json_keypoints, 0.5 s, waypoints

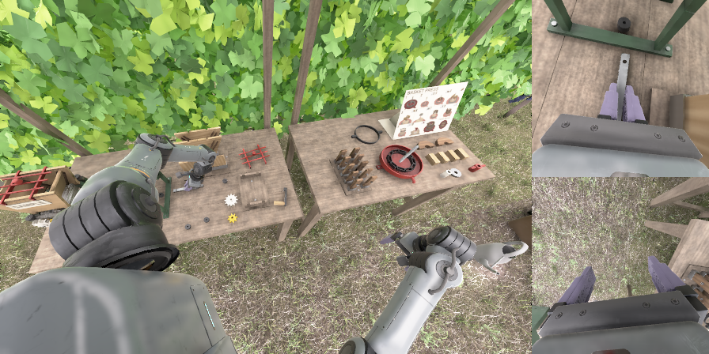R 628 -132 223, 0 0 -100, 0 100 0, 94. L 65 668 11, -60 23 -77, 35 94 0, 15. Base. Head 57 60. Camera 196 56 904, 27 42 -87, 84 -54 0
{"right": {"points": [627.6, -132.0, 343.4, 627.6, -189.0, 223.4, 627.6, -75.0, 223.4]}, "left": {"points": [137.6, 641.2, 102.8, 71.6, 684.6, 10.8, 59.3, 652.1, 10.8]}, "base": [0.0, 0.0, 0.000], "head": [0.999, 1.051]}

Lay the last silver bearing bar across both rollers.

{"right": {"points": [627.5, -132.0, 343.3, 627.5, -189.0, 223.3, 627.5, -75.0, 223.3]}, "left": {"points": [112.2, 661.9, 277.2, 43.7, 698.5, 185.2, 36.6, 679.8, 185.2]}, "head": [0.998, 1.051]}
